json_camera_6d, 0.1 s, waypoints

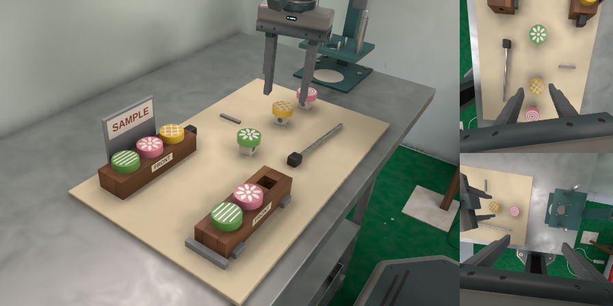R 288 -317 848, -4 81 58, 59 -45 67, 128. L 110 -122 838, -4 82 57, -92 -26 30, 61. Base. Camera 464, 4 -81 -58
{"right": {"position": [0.288, -0.317, 0.848], "rotation": [-0.805, -0.370, 0.464, 0.591, -0.447, 0.671], "gripper": 0.128}, "left": {"position": [0.110, -0.122, 0.838], "rotation": [-0.398, 0.514, -0.760, -0.916, -0.259, 0.305], "gripper": 0.061}, "base": [0.000, 0.000, 0.000]}

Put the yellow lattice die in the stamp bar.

{"right": {"position": [0.288, -0.317, 0.848], "rotation": [-0.805, -0.370, 0.463, 0.592, -0.446, 0.671], "gripper": 0.128}, "left": {"position": [0.109, -0.112, 0.846], "rotation": [-0.399, 0.515, -0.759, -0.916, -0.260, 0.305], "gripper": 0.061}, "base": [0.000, 0.000, 0.000]}
